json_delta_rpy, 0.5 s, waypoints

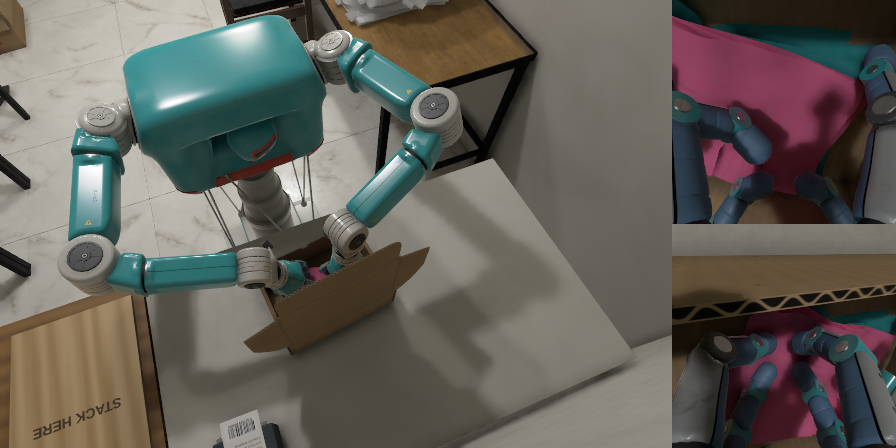R 452 11 23, -3 41 -91, 63 72 30, 20, tips 0 -16 123, 16 0 123, 0 17 123, -17 0 123. L 494 103 25, 14 -6 -99, -76 64 -15, 80, tips 0 74 123, 19 0 91, 0 -19 91, -20 0 91. Base. Camera 811 -25 944, -46 16 -88, 39 92 -3

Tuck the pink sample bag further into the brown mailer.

{"right": {"position": {"x": -0.4, "y": -0.4, "z": -3.6}, "rotation": {"roll": -0.1, "pitch": 0.1, "yaw": 0.0}, "grip": 0.20, "thumb": {"thumb_x": 0.0, "thumb_y": -5.3, "thumb_z": 2.2}, "index": {"index_x": 0.3, "index_y": 0.0, "index_z": 0.1}, "middle": {"middle_x": 0.0, "middle_y": 0.1, "middle_z": -0.4}, "ring": {"ring_x": -3.8, "ring_y": 0.0, "ring_z": 0.7}}, "left": {"position": {"x": -10.0, "y": -10.3, "z": 24.4}, "rotation": {"roll": -5.5, "pitch": 4.9, "yaw": -0.7}, "thumb": {"thumb_x": 0.0, "thumb_y": -0.5, "thumb_z": 0.1}, "index": {"index_x": 0.1, "index_y": 0.0, "index_z": -0.1}, "middle": {"middle_x": 0.0, "middle_y": 0.6, "middle_z": 0.2}, "ring": {"ring_x": -0.1, "ring_y": 0.0, "ring_z": -0.1}}}
